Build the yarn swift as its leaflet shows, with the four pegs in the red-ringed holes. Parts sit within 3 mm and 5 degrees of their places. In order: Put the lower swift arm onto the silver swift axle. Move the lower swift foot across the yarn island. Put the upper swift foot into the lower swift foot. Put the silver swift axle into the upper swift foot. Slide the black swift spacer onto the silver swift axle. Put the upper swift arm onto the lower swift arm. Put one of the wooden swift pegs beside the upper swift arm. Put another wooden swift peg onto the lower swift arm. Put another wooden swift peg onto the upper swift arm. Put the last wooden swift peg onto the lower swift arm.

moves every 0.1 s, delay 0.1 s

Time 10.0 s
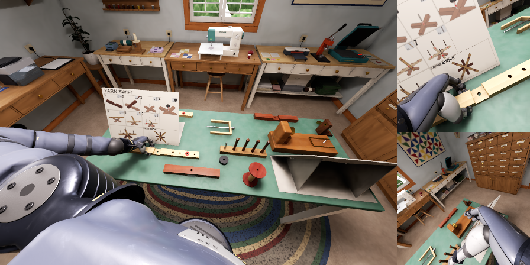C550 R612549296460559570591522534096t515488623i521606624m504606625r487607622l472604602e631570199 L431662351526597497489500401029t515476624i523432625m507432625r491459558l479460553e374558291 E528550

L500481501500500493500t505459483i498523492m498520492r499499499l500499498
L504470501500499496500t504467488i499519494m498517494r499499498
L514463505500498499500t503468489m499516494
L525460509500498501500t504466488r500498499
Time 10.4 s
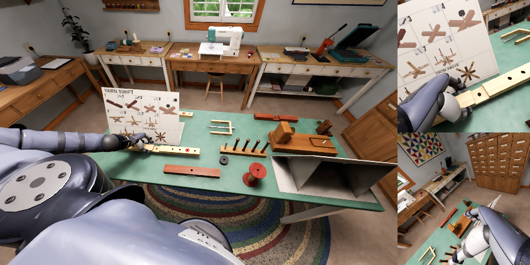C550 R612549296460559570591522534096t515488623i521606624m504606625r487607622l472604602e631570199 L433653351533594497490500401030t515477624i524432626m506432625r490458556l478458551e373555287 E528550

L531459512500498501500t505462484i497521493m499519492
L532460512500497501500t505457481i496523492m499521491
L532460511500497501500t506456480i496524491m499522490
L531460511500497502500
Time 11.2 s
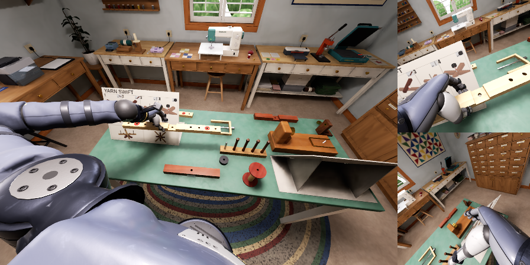C550 R612549296460559570591522534096t515488623i521606624m504606625r487607622l472604602e631570199 L459619361529596499498499400029t515477624i524432625m508432625r490457556l478458551e376552296 E528550

L530461511501498501500
L528464511501497501500
L523470509500497501500
L517479506
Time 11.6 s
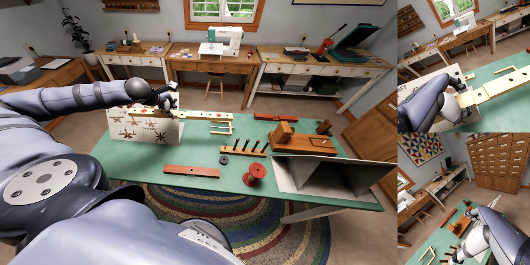C550 R612549296460559570591522534096t515488623i521606624m504606625r487607622l472604602e631570199 L471603366526596501502500400029t515477624i524432625m508432625r490457556l478458551e382555308 E528550

L509489503
hold
hold
L499499499
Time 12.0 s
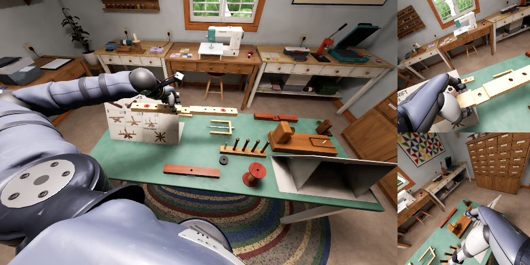C550 R612549296460559570591522534096t515488623i521606624m504606625r487607622l472604602e631570199 L474599367526597500503500400029t515477624i524432625m508432625r490457556l478458551e386556314 E528550

hold
B499500503
Lt507456479 B498500509
B497500517
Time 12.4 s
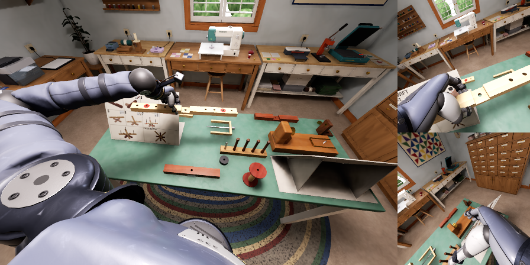C550 R612549296460559569591522534096t515488623i521606624m504606625r487607622l472604602e631570198 L474599367526597500503499400029t515477624i524432625m508432625r490457556l478458551e386556314 E528550

B495500524
R498499500 L498500500 B494500530
B493500536
R499500500 B491500542
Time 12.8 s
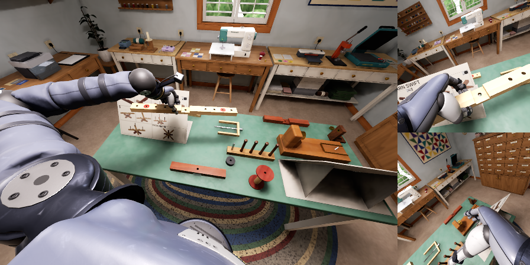C550 R611549296460559570591522534096t515488623i521606624m504606625r487607622l472604602e631570197 L474599367526597500503500400029t515476624i524432626m508432625r490457556l478458551e387556315 E528550

B490500548
L499499499 B489499553
B488499558
B487499562
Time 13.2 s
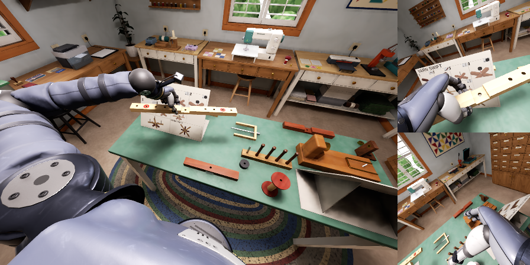C550 R611549296460559569591522534096t515488623i521606624m504606625r487607622l472604602e631570197 L474599367526597500503500400029t515476624i524432626m508432625r490457556l478458551e388556316 E528550

B486499567
R500499500 L500499499500499500500 B485499571
L499499499 B484499575
B484499578
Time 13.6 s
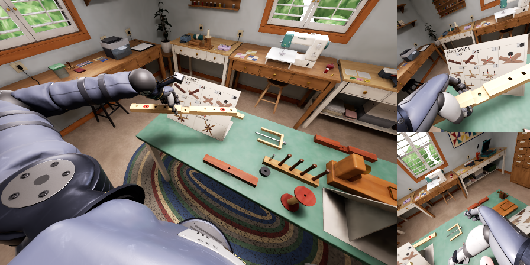C550 R611549296460559569591522534096t515488623i521606624m504606625r487607622l472604602e631570196 L474599367526597500504499400029t515476624i524432626m508432625r490457556l478458551e389556317 E528550

B484499580
B483499582
B482498584
R500500499 B482498586
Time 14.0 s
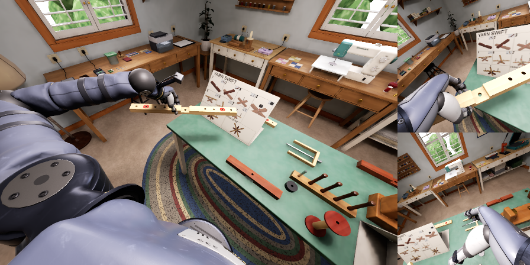C550 R611549296460560569591522534096t515488623i521606624m504606625r487607622l472604602e631570196 L474599367526597500504499400029t515476624i524432626m508432625r490457556l478458551e389556317 E528550

B483498585
B483498584
B482498584
B482498583
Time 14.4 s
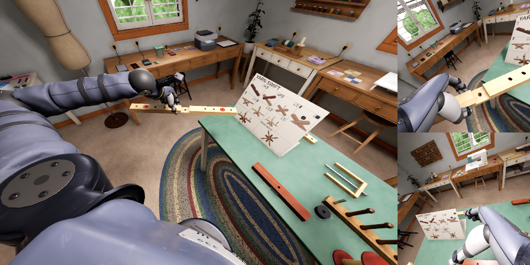C550 R611549297460560569591522534096t515488623i521606624m504606625r487607622l472604602e631570196 L474599367526597500504499400029t515476624i524432626m508432625r490457556l478458551e389556317 E528550

B483498580
B484498578
B484498576
B485498573
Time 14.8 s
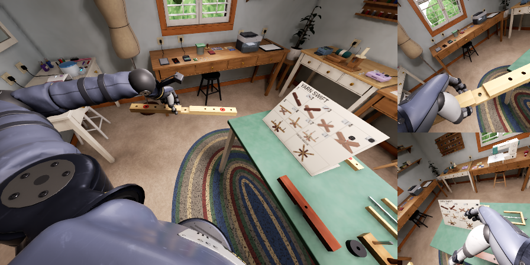C550 R611549297460560569591522534096t515488623i521606624m504606625r487607622l472604602e631570197 L474599367526597501504499400029t515476624i524432626m508432625r490457556l478458551e389556317 E528550

B486499569
B487499565
B487499561
R501500499 B488499557
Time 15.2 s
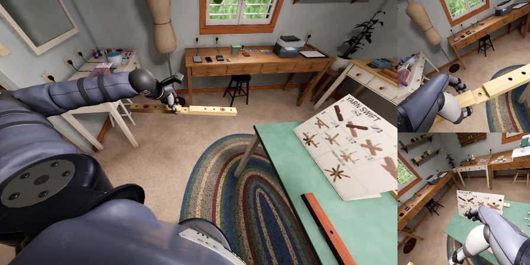C550 R611549297460560569591522534096t515488623i521606624m504606625r487607622l472604602e631570197 L474599367526597501504499400029t515476624i524432626m508432625r490457556l478458551e389556316 E528550

B490499551
L501499500 B491499546
L502499500 B492499540
B493499534
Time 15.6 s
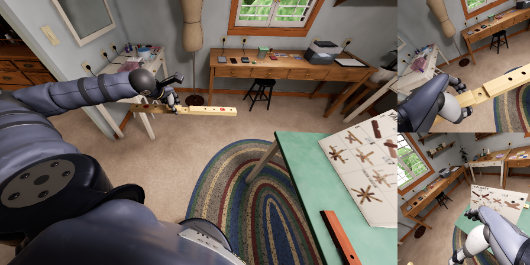C550 R611549296460559570591522534096t515488623i521606624m504606625r487607622l472604602e631570198 L474599367526597501504499400029t515476624i524432626m508432625r490457556l478458551e388556315 E528550

R501500499 B495499527
B496499521
R501500499 L501499500500501500500 B497499515
R501500499 B498499508
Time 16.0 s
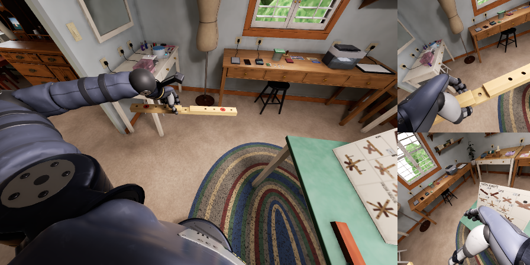C550 R612549296460559570591522534096t515488623i521606624m504606625r487607622l472604602e631570199 L474599367526597501504500400029t515476624i524432626m508432625r490457556l478458551e387556314 E528550

L501499500 B502499504
B508499504
B516499510
Lt507456480m497522490 B525500517
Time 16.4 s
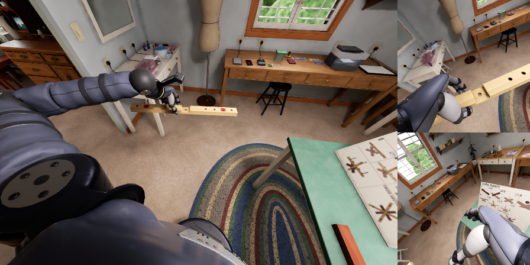C550 R612548296460559570591522534096t515488623i521606624m504606625r487607622l472604602e631570199 L474599367526597501503500400029t515476624i524432626m508432625r490457556l478458551e386556314 E528550

B533500524
B540501528
L499501502 B547501532
Lm499520491 B553502535
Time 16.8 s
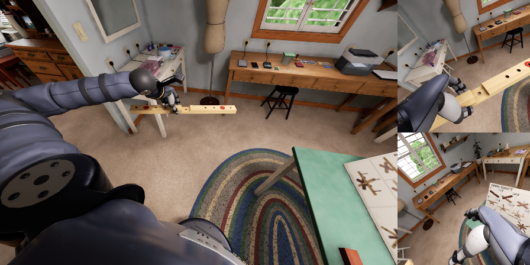C550 R612549296460559570591522534096t515488623i521606624m504606625r487607622l472604602e630570196 L474599367526597500503500400029t518477624i523432626m506433624r490457556l478458551e386556313 E528550

R500501502 B558502537
B563503538
L500500501 B567503539
Lt503456480m501519492 B570504540
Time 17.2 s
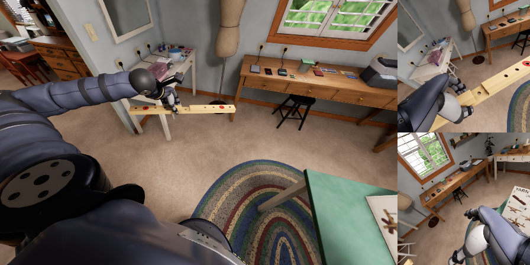C550 R611549296460559570591522534096t515488623i521606624m504606625r487607622l472604602e629570195 L474599367526597500503500400029t518477624i523432626m504434624r490457556l478458551e385556312 E528550

B571504540
B572504539
B571504536
Lt502456480 B569504535
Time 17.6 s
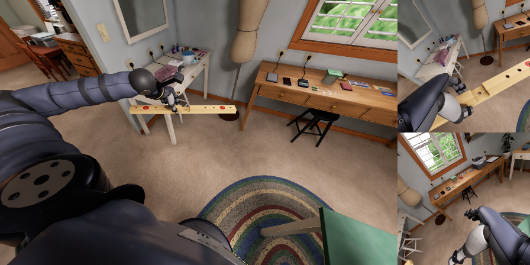C550 R611549296460559569591522534096t515488623i521606624m504606625r487607622l472604602e629570194 L474599367526597500503500400029t517477624i523432626m507433625r490457556l478458551e385556312 E528550

B566503533
B563503530
B559503528
B554503525
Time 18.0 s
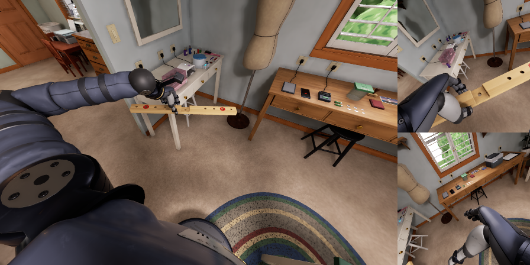C550 R611549296459559569591522534096t515488623i521606624m504606625r487607622l472604602e629570195 L474599367526597500503499400029t515477624i523432626m507432625r490457556l478458551e385556312 E528550

R499499498 B547502521
B540502517
L500498497 B532502514
Lm498521490 B525501510
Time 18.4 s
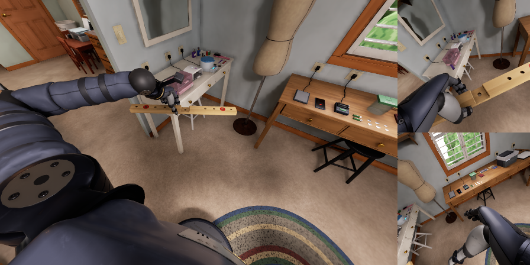C550 R611549296459560569591522534096t515488623i521606624m504606625r487607622l472604602e630570196 L474599367526597500503499400029t515477624i523432626m507432625r490457556l478458551e385556312 E528550

R499499497 L500498498 B516501505
B508501503
B503501500
Lm501520491 B505501496
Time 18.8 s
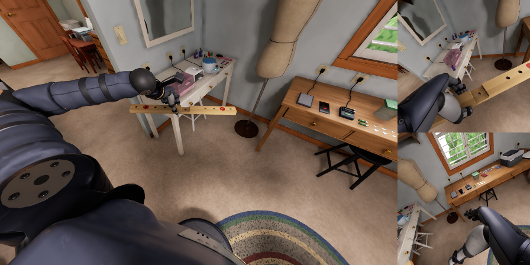C550 R611549296459560569591522534096t515488623i521606624m504606625r487607622l472604602e631570198 L474599367526597500503499400029t515477624i523432626m504433625r490457556l478458551e386556313 E528550

B510501491
B517501484
B522501475
R503501502 B527500467
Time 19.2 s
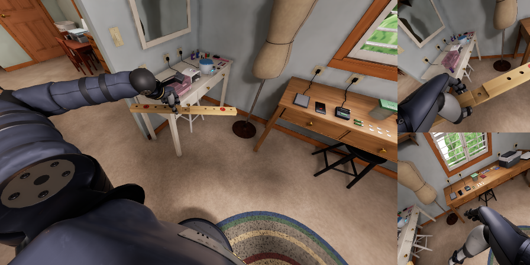C550 R612549296460559570591522534096t515488623i521606624m504606625r487607622l472604602e631570199 L475599367526597501503500400029t515477624i523432626m506432625r490457556l478458551e386556312 E528550

R502500499 L502500500 B532500460
B537499455
B541498450
B545498445
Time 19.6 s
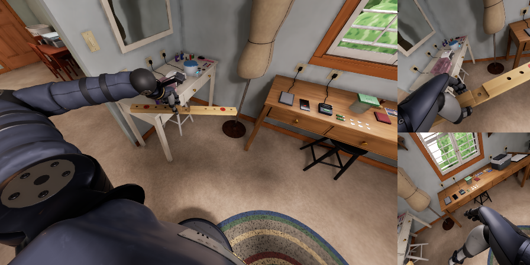C550 R612549296460559570591522534096t515488623i521606624m504606625r487607622l472604602e631570200 L475599367526597500503500400029t515477624i523432626m506432625r490457556l478458551e384556311 E528550

R502501501 B550497442
B554496438
L502499500 B558496435
B561495435
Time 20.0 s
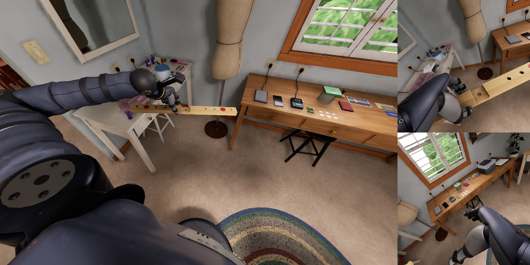C550 R612549296460560570591522534096t515488623i521606624m504606625r487607622l472604602e631570199 L475599367526597500503499400029t515477624i523432626m506432625r490457556l478458551e383556309 E528550

B564495432
Lt503456480 B567494430
B569494430
B571494428
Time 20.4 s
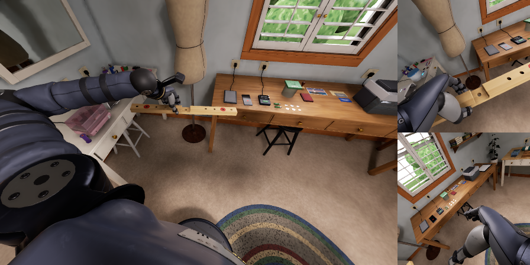C550 R612549296460560570591522534096t515488623i521606624m504606625r487607622l472604602e630570199 L475599367526597500503499400029t514477624i523432626m506432625r490457556l478458551e383556308 E528550

B572494428
B574493427
B575493427
B575494429
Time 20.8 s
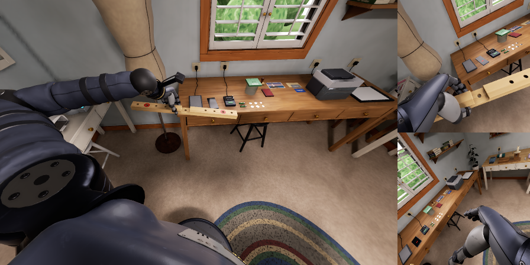C550 R612549296460560570591522534096t515488623i521606624m504606625r487607622l472604602e630570199 L475599367526597500503499400029t512476624i523432626m506431625r490457556l478458551e382556307 E528550

B575494429
Lt508457480m499522490 B575494427
B575494427
B573494429
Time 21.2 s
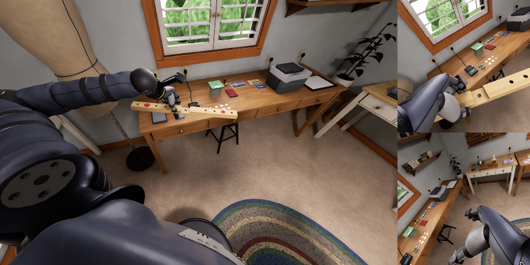C550 R612549296460560569591522534096t515488623i521606624m504606625r487607622l472604602e630570198 L475599367526597500503499400029t512476624i523432626m506431625r490457556l478458551e383556307 E528550

B571494430
B570494432
B568495435
B565495438
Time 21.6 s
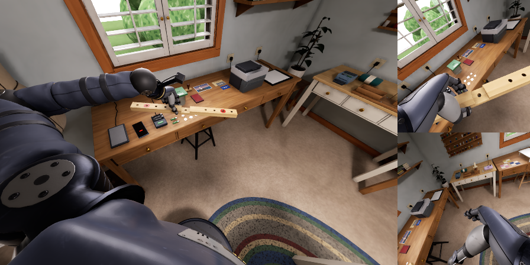C550 R612549296460560569591522534096t515488623i521606624m504606625r487607622l472604602e630570198 L475599367526597500503499400029t513476624i523432626m505432625r490457556l478458551e383556308 E528550

B562495441
B560496445
B556497450
B552497453
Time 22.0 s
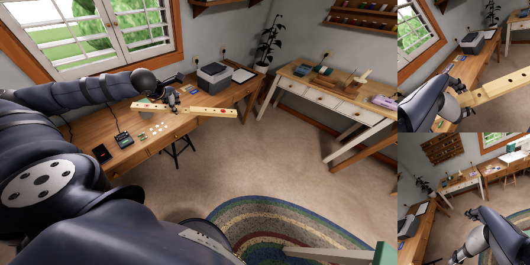C550 R612549296460559569591522534096t515488623i521606624m504606625r487607622l472604602e630570198 L475599367526597500503499400029t513476624i523432626m505432625r490457556l478458551e383556309 E528550

B548497455
L499498498 B544498461
B540498467
B535499471
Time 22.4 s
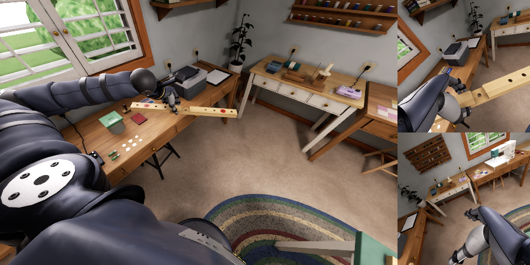C550 R612549296459559569591522534096t515488623i521606624m504606625r487607622l472604602e630570198 L475599367526597500503499400029t513476624i523432626m505432625r490457556l478458551e384556310 E528550

R498499499 B530499475
B525499480
B520500484
R499500499 L498498498 B515500490
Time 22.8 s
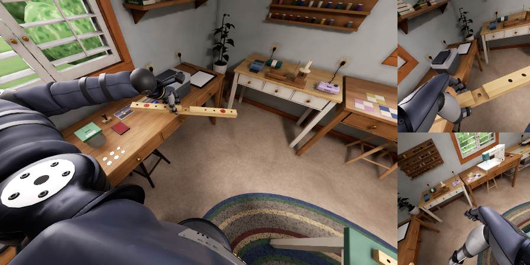C550 R612549296460559569591522534096t515488623i521606624m504606625r487607622l472604602e630570198 L475599367526597500503499400029t513476624i523432626m505432625r490457556l478458551e385556312 E528550

B510500493
Lt508457480 B505500496
L499499499 B504500497
B510500494
